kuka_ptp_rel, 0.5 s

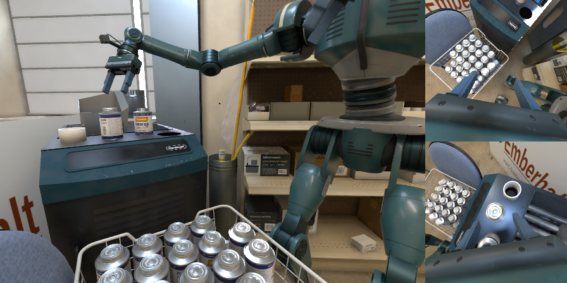R joints 54 65 -27 57 82 -84 -46, 531 -582 985, 44 21 -87, 46 -89 2, 70. L joints 103 32 -86 125 -87 64 -156, 352 -25 1066, 16 -49 -86, -95 -31 0, 80. Torso joints 391. Camera 744 141 941, -65 -73 -20, -74 67 -1

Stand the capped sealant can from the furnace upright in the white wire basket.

R: PTP_REL {A1 -0.71, A2 -3.31, A3 -0.83, A4 -2.77, A5 -1.63, A6 3.11, A7 -0.99}
R: GRIP(68.1)
